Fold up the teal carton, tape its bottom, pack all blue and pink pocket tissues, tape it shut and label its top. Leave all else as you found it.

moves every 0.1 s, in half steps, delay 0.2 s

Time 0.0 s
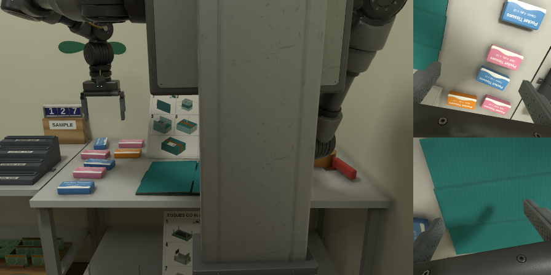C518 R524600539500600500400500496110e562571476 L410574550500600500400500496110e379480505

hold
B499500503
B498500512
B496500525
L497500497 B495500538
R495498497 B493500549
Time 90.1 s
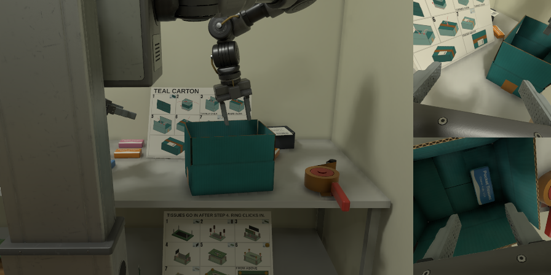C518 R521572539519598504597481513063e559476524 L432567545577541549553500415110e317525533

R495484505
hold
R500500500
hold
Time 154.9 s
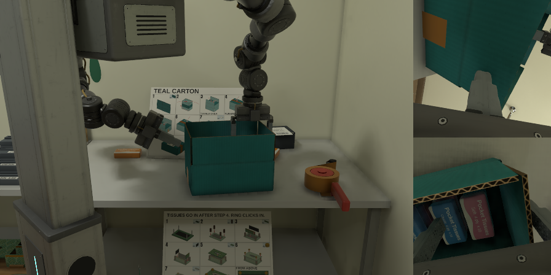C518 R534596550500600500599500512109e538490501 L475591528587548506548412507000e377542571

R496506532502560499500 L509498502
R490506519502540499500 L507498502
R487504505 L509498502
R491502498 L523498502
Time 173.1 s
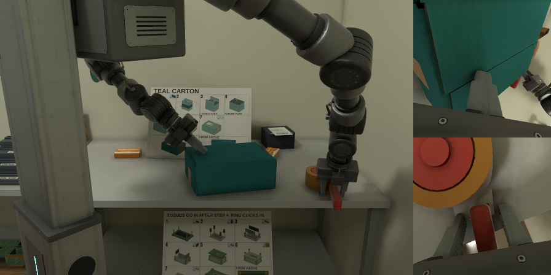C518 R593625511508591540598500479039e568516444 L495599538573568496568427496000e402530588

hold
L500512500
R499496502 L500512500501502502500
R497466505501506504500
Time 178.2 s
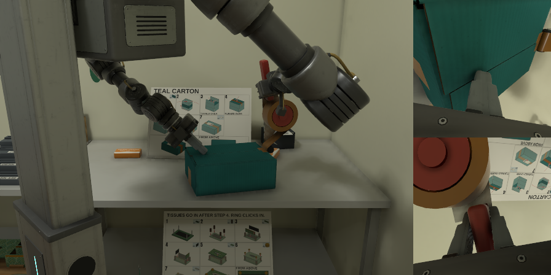C518 R544554553491540591404522481022e558533428 L495599538572569495569428496000e403530588

R382516477506500474500
R389518479506498474500 L500510500
R424516487502498485500 L502498499
R461510494 L503484503501502502500
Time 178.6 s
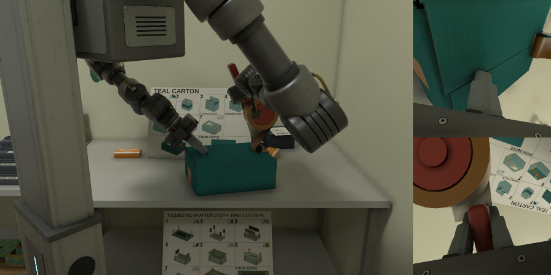C518 R523554549500537593412543483022e548543424 L495599538572569495569428495000e403530588

R487508497 L505482526501516502500
R485508498 L506486556500530500500
R467510494500500500500 L503496574500540500500
R446512489501500496500 L500504570499542502500
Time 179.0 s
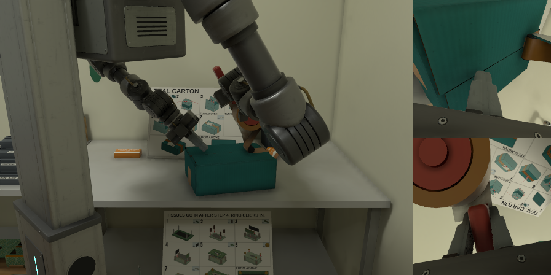C518 R516555547501535594414548483022e540549424 L496597541571570491569428491000e403527590

R432514487500500494500 L498518546499530502500
R426514484500500494500 L499530519e513494503
R413514481500500494500 L498528501
R397516477502500491500
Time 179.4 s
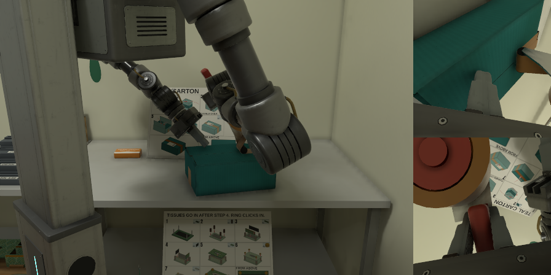C518 R506556546503534594417554483022e531554422 L496599552567570474565428476000e403516598

R385518478501500489500e362536486
R379520480502500485500
R379522480502500485500
R378522476502500485500
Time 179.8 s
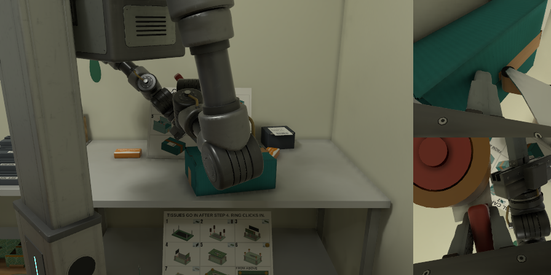C518 R487558541507532595423562485022e508561420 L495600552568569474565428476000e404516597

R382522477502500485500
R389522479500500485500
R400522483502498485500
R414524485503498487500
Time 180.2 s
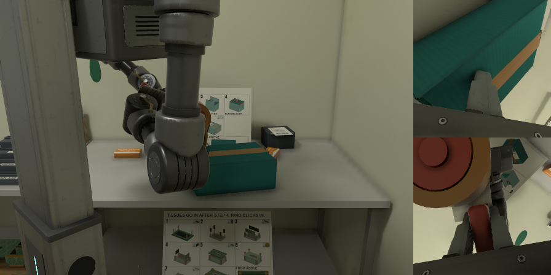C518 R464561537511527596432573487022e482563416 L495600552568569474565428476000e404516597

R433524489501498487500e460492496
R454526491501500489500
R481528497502500491500
R498532501503500489500
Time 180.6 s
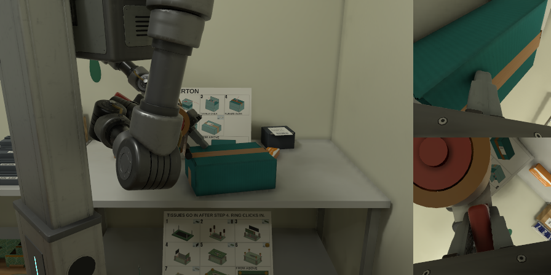C518 R448566534514525596441579488022e469560414 L495600552568569474565428476000e404516597

R513536503
R520536505500500494500
R522540505
R518542506
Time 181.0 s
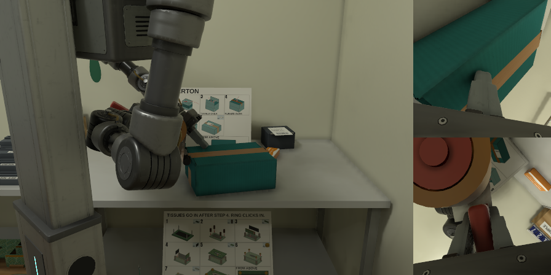C518 R446573533514523596443581488022e468560414 L496600552568569474565428476000e404516598

R513540503
R511530503
R509518502
hold
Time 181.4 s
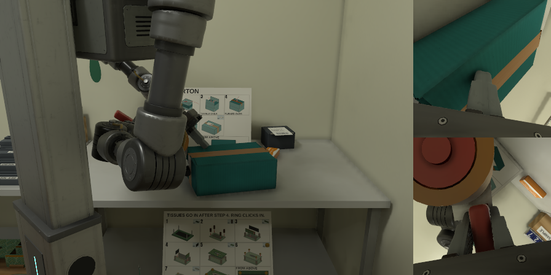C518 R448580534514524596443581488022e471561414 L496600552568569474564427476000e404517597

hold
hold
R529480507498500509500
R551464512494500526500
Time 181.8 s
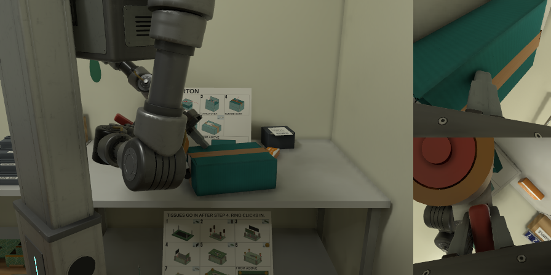C518 R448582534514524596443581488022e471561414 L496600552568569474564427476000e404517597

R562454515493502535500
R559456513495502534500
R559460513495502534500
R557464514495502534500
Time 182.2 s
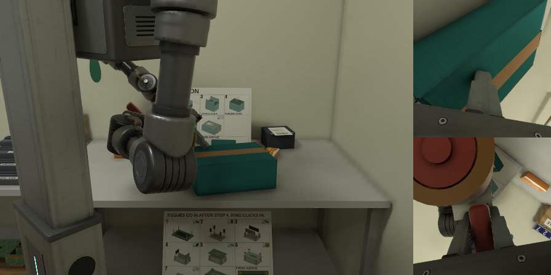C518 R455576535508531595428568484023e476562413 L496600552568569474564427476000e404517597

R546476511496502524500
R529486507499502511500
R496488501499502498500e488500503
R471476493e456498499 L498508499
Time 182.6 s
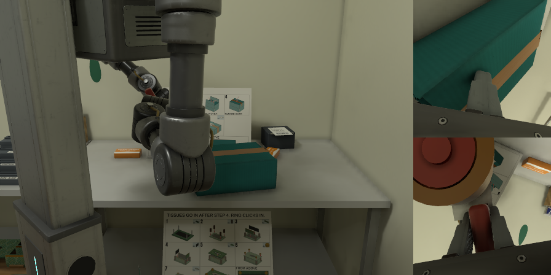C518 R463571537500535594415549482022e485563414 L496600552568569474564427476000e404517597

R464436474500502494500e437494488 L489476497
R479400460501500496500e432490478 L483444496
R503390456503498489500 L487442497
R519404462505494480500 L493470496
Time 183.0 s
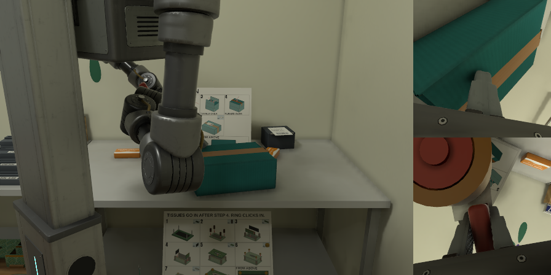C518 R459563534502536593415550483022e479562413 L495597552567570474565428476000e403516598

R544438478505488464500
R564466498507484447500
R584502520508478428500
R592528530507474416500
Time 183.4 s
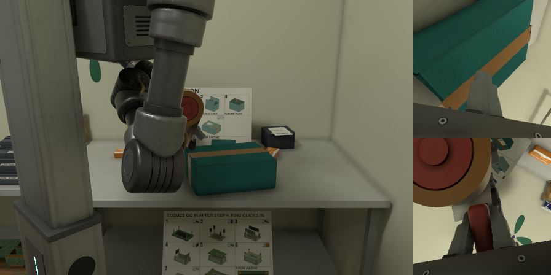C518 R464547528503534594426564479022e471561410 L493591551567570475565428476000e401511600

R602542535505470410500
R607546536502468406500
R615548536497468410500
R619550535493470411500e671444524
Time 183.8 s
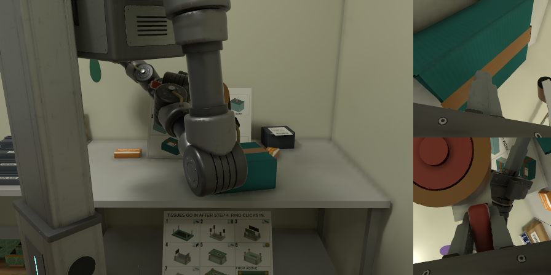C518 R482552534502528596475593474022e499562413 L493591551567570474566429476000e401511600

R628552531490470414500e661432524
R631554528487470419500e640426521
R636554522481470426500
R637552518478472431500
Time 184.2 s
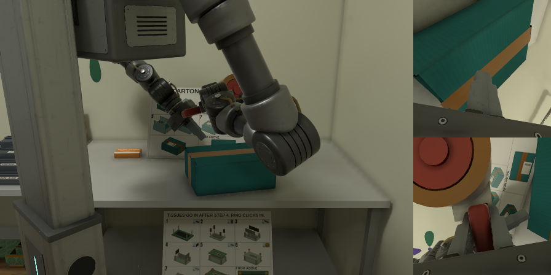C518 R505563540499532595537588470022e533552418 L493591551567570474566429476000e401512600

R639550511475472434500
R638550507471472437500
R639546503466470443500
R636546498460468448500
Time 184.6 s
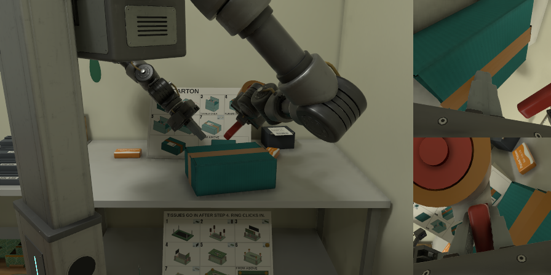C518 R531573544498548588577557471022e555537422 L493591551567570474566429476000e401512600

R630544491452464452500
R614542487448458458500
R588530488448456466500
R561520486450460476500
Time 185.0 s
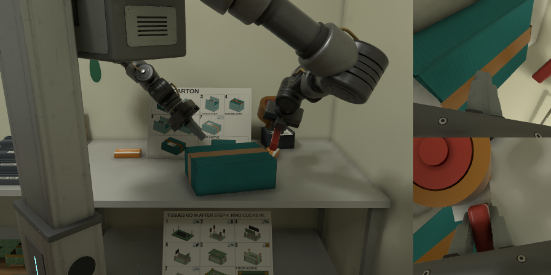C518 R557583543499572569596519481022e568521432 L493591551567570474566429476000e401512600

R536510488462470483500
R523504492475482490500
R509500496489492497500
hold
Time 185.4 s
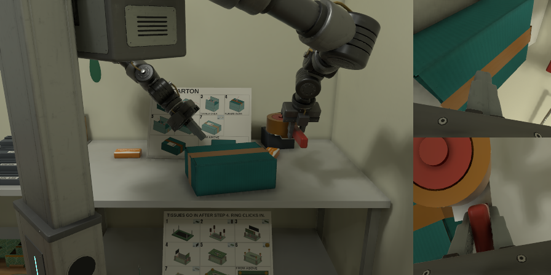C518 R569588541498590543600500504022e571507451 L493592552567570474566429476000e401512600

hold
R498498501504500501500
hold
hold
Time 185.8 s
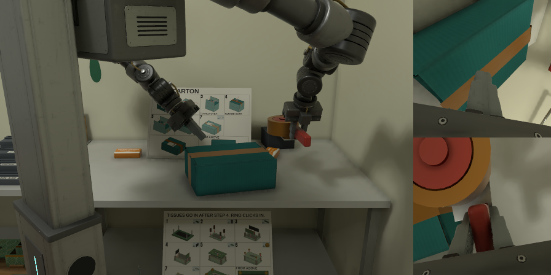C518 R570588541498592539600500506022e571505454 L493591551567570474566429476000e401512600

hold
hold
hold
R498496499 L501498498
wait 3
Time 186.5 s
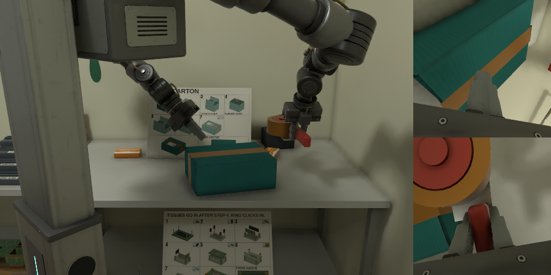C518 R570588541498592540600500506022e571505454 L493591551567570474566429476000e401512600

hold
B494500497
B484500492
B472500486
B461501482
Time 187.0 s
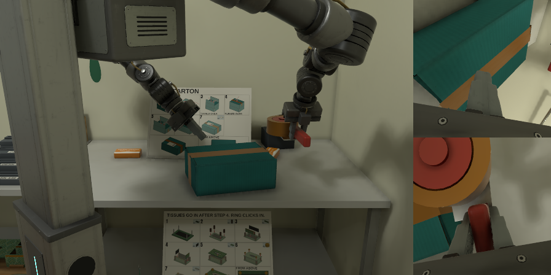C518 R569588540498592540600500506022e570505453 L494591551567570474566429476000e401512600

B451501477
R496492493 B443501473
B436501470
L498498499 B433502467
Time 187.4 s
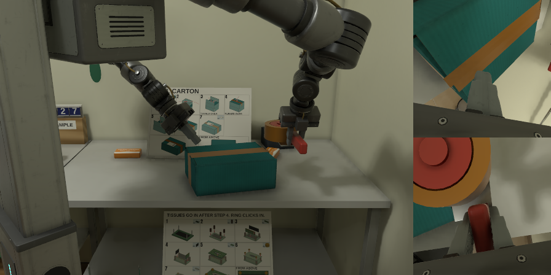C518 R564588526500592540600500501022e559505436 L489592540565570471564429473000e398512592

B430502465
B429502464
B431502467
B437502468
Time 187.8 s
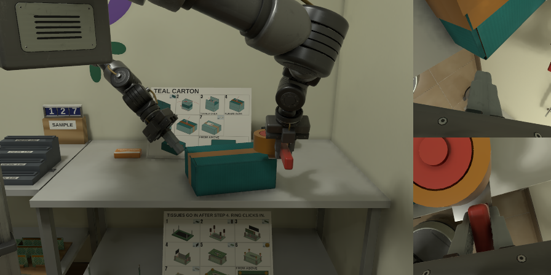C518 R548588492504592540600500491022e536505406 L474591514562570465561429466000e390512576

R501498502502500501500 B442502472
B451501476
B459501481
R501500504 B471501486
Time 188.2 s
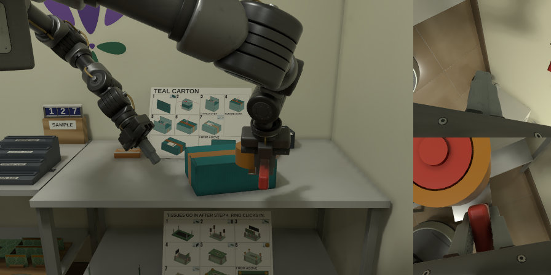C518 R530587463508591540598500482022e512505379 L459591492559570459558428461000e381512562

R501500504 B483500491
L503502503500500500500 B496500497
B509500492
R505500505 B523500482
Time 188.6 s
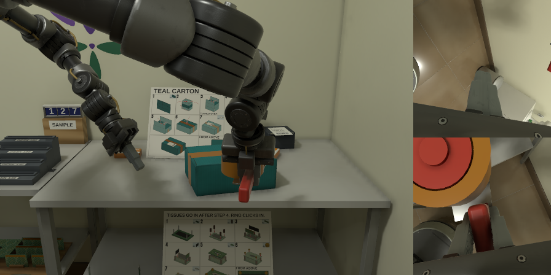C518 R521587450509591540598500478022e498505367 L451591482557570457556428458000e376512555

R506500500 B536499470
B547498461
L507502496 B556498455
B563497451
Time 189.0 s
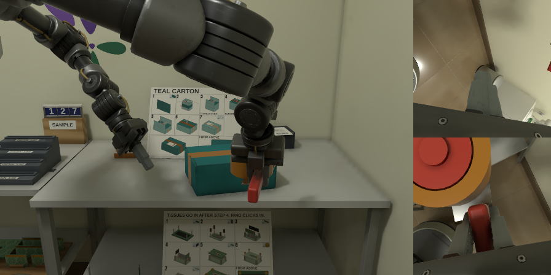C518 R529587449511591539597500474022e504505366 L460591483556570455554428456000e389512558

R502500499 B566497449
L500500500 B567497449
B564497452
B558497455
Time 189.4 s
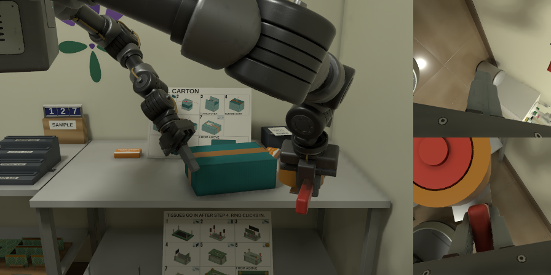C518 R552588437515591538593500463022e519505357 L488591479550570448549428450000e431512564

B550498462
R494492500 B540499471
B526499481
B513499490
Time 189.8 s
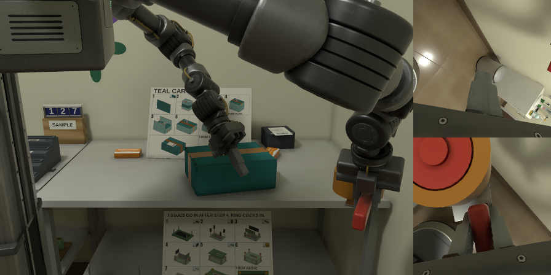C518 R580588420520591535586501449022e533505347 L523592471541570442541429443000e473512564

R493492504 L490496503 B505500503
B506500516
B512500528
R503498505 L503502505 B518500540
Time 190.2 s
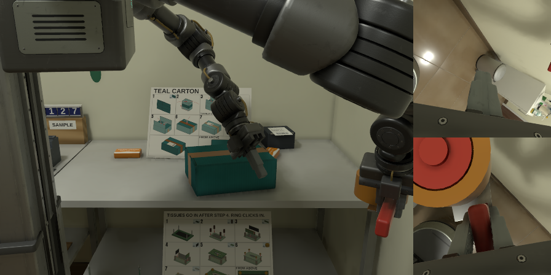C518 R587588416521591534585501447022e537505345 L532592469539570440539429442000e484512563

B523501552
B528501563
R500496506 B531502570
B534502576
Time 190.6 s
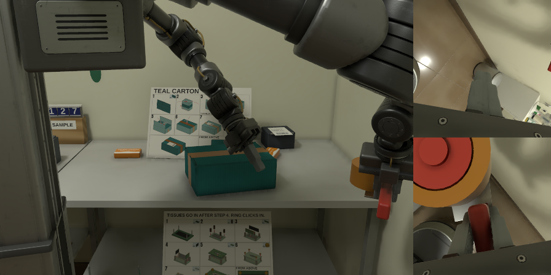C518 R594588434518591537590500456022e552505359 L533591481546570445545429446000e476512570

B535502580
L498500501 B537503582
R500498500502498499500 B537503584
L498500501500498500500 B536503580
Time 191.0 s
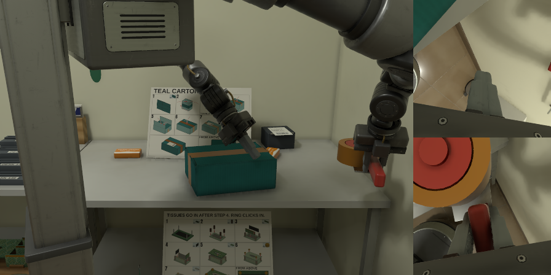C518 R601588473510591539597500475022e577505390 L532591506556570456555428457000e459512581

R496496501 B534502575
B531502568
B527502561
R499496496 L499498498 B522501550
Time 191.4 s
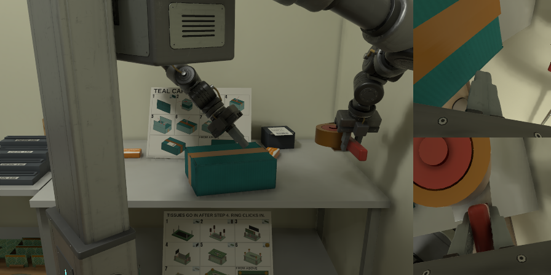C518 R601588516500592540600500499022e596505429 L527592532565570470564429471000e438512588

B518501538
R500496494 B512501525
R500494494504502501500 L501498496 B506500514
L500498494500502500500
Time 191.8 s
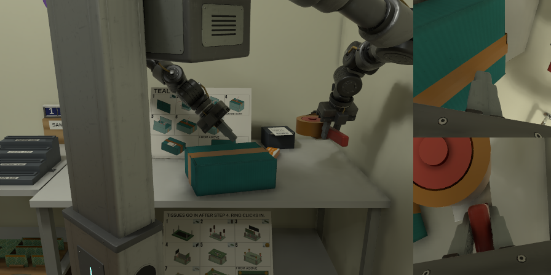C518 R596588543495592540599500514022e603505456 L519591548569570480567428481000e423512590

R500494494 L500496494
hold
hold
hold
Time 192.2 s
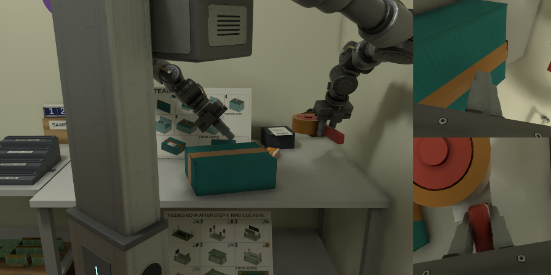C518 R594588547494591541599500515022e604505460 L518591550569570481568429482000e421512590

hold
hold
hold
hold
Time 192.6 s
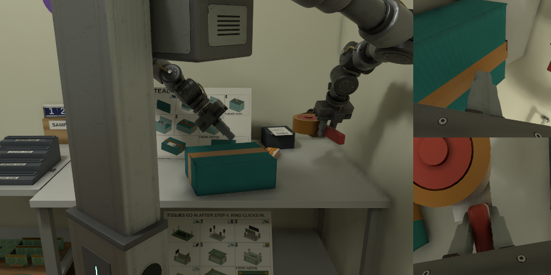C518 R595588547494591540599500515022e604506460 L518591550569570481568429482000e421512590

hold
R500496500e504502499 Le499504502
Re507508496 L500498500e497506505
Re509512496 Le498508507
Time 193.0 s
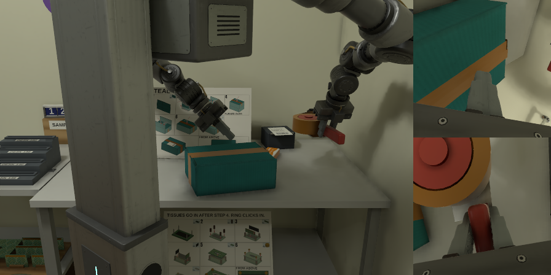C518 R595588546494591541599500515022e604505460 L518591550569570481568429482000e421512590

Re509512496 Le496510509
Re509514496 Le496512509
Re509518496 Le494514510
Re509518496 Le495516512
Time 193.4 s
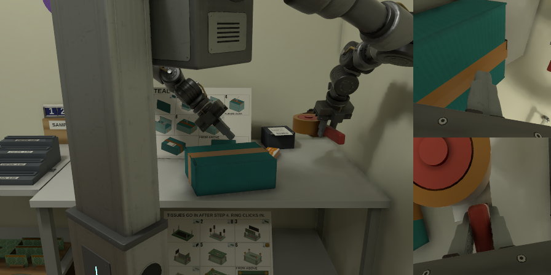C518 R595588546494591540599500515022e606507460 L518591550569570481567428482000e421513591

Re512520497 Le497516511
Re512522497 Le497516511
Re510524497 L499498498e497518513
Re508510498 Le498510507
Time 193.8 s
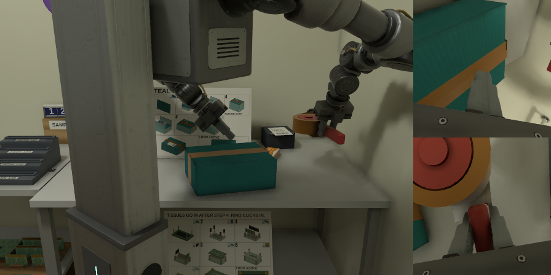C518 R595588546494591540599500515022e607511459 L518591550569570481568428482000e420516593

Re508518500 Le499514511
Re508510498 Le500510508
Re508514498 Le500510508
Re511522501 Le502518514
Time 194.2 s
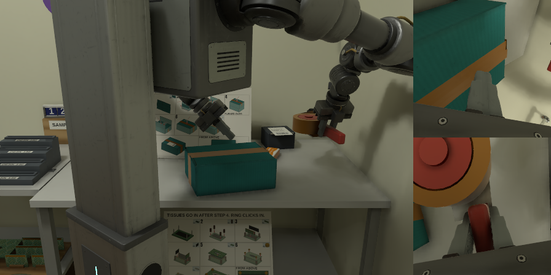C518 R595588547494591541599500515022e608514459 L518591550569570481568428482000e420519594

Re506512498 Le500508506
Re506514498 Le500510508
Re508522498 Le501516510
Re509526502 Le501518512
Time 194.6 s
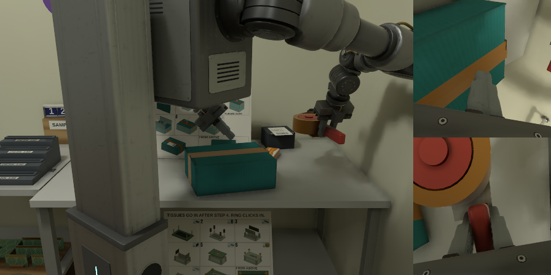C518 R595588547494591541599500515022e609515459 L518591550569570481568428482000e419520596

Re504512499 Le502508506
Re504520501 Le502510508
Re504520501 Le502512508
Re504512501 Le502506506
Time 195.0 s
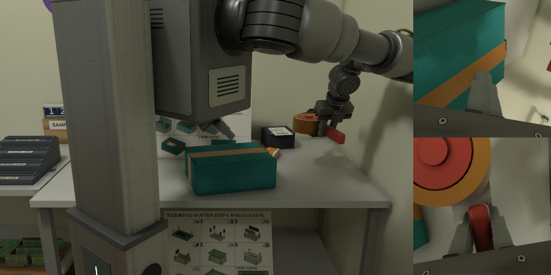C518 R595588547494591540599500515022e610518459 L518591550569570481567428482000e419523597

Re502514501 Le502506506
Re504514501 Le502506508
Re504514501 Le502504508
Re504514501 Le502504508
Re504514501 Le502504508
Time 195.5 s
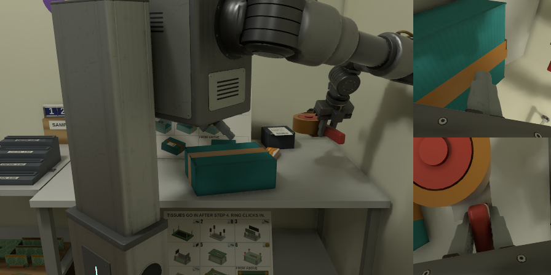C518 R595588547494591540599500515022e610519459 L518591550569570481568429482000e419524597

Re504514501 Le502504508
Re504514501 Le502504508
Re504514501 Le502504508
Re504514501 Le502504508
Re504514501 Le502504508
Re504514501 Le502504508
Re504514501 Le502504508
Re504514501 Le502504508
Re504514501 Le502504508
Re504514501 Le502504508
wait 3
R499500498
R499508498e500510500 L500498500e501502502
R499518498e500520500 Le501506504
R498528501e501530502 Le502508508
R500532500e500536500 L499498498e502510508
R500534500e500540500 Le504510507
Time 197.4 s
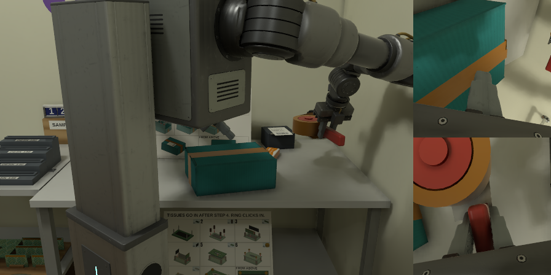C518 R595590546494591540599500515022e610521459 L518591550569570481568429482000e419524597

R500534500e500540500 Le504510507
R499536498e500540500 Le504510507
R498530499e502536499 Le503508505
R500522500e502528499 Le503506503
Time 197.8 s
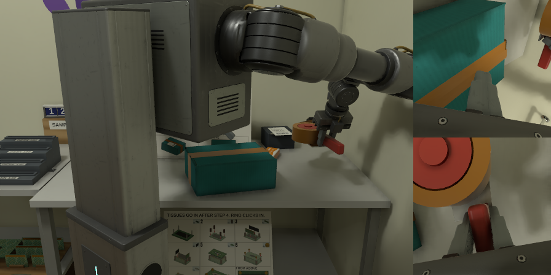C518 R595596547494591540599500515022e610528459 L518591550569570481567428482000e420526599

R500512500e501518502 L500502500
hold
R498498499
hold
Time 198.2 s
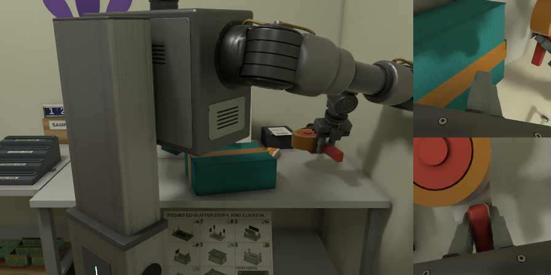C518 R595603547494591540599500515022e611534459 L518591550569570481568428482000e420528600

hold
hold
R531506539
R559516578
